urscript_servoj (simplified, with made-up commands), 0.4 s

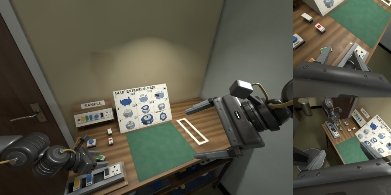R joints 104 44 -53 141 -67 16 -80, 378 -86 384, 21 73 -66, 91 10 40, 110. L joints 93 71 -115 143 -33 -36 -74, 432 272 96, 56 -37 -74, -55 -83 0, 67. Torso joints 751. Base. Camera 140 13 613, 86 12 -49, 14 -99 0
right: servoj([1.8112, 0.7674, -0.9190, 2.4619, -1.1625, 0.2796, -1.3943])
right: rq_move(0)
left: servoj([1.6181, 1.2373, -2.0040, 2.4872, -0.5724, -0.6356, -1.2973])
left: rq_move(101)
set_torso([0.751])
set_base([0.000, 0.000, 0.0000])

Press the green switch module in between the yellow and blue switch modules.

right: servoj([1.8115, 0.7683, -0.9186, 2.4621, -1.1621, 0.2806, -1.3942])
left: servoj([1.6860, 1.0584, -2.0891, 2.4459, -0.7955, -0.9004, -0.7059])
set_base([0.000, 0.000, 0.0002])
